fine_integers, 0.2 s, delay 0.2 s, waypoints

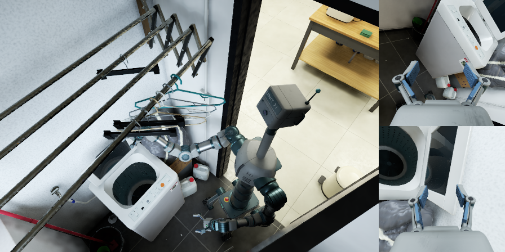R 673 -544 1224, 65 -29 -71, 48 -57 67, 64. L 480 85 929, 68 -54 -50, -29 -82 50, 96. Base. Camera 568 396 2749, -19 -48 -86, -90 44 -5
67313,-54444,122382,22686,9861,6964,6402,48050,8537,92862,22928,-679,10619,9600,0,0,0

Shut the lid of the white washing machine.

67256,-61388,122601,24247,6774,6196,6400,48052,8569,92858,22831,-750,10692,9600,62,12,-4
